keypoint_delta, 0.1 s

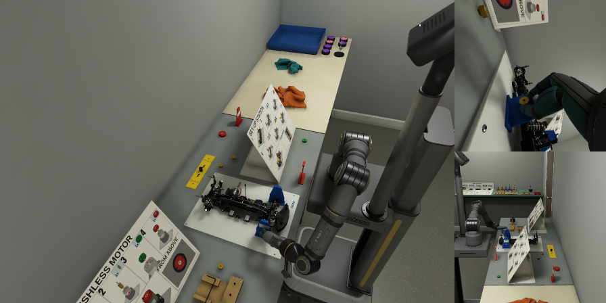R 80 1017 619, -19 68 71, -77 -56 32, 6, tips 12 27 104, 13 53 105, 6 38 53. Base. Camera 1066, -4 68 73, 100 6 0

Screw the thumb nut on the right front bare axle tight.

R483490507535516483523522488t500499500i501500500m500500501 B500500500
